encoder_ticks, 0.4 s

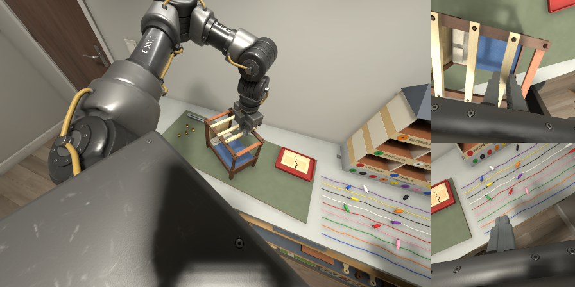R joints 117 55 -126 138 -58 -33 -20, 488 -321 1095, 57 6 -82, 9 -100 -1, 0. L joints 110 38 -118 118 -69 7 -26, 469 273 1061, 0 0 -100, -22 -98 0, 13. Torso joints 844. Base. Head 46 53. Camera 101 53 1532, 42 43 -80, 72 -69 0
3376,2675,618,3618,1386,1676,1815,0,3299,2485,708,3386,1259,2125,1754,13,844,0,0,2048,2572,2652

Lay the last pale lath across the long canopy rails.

3377,2674,618,3619,1386,1675,1816,0,3275,2479,702,3379,1266,2105,1752,0,844,0,0,2048,2572,2652
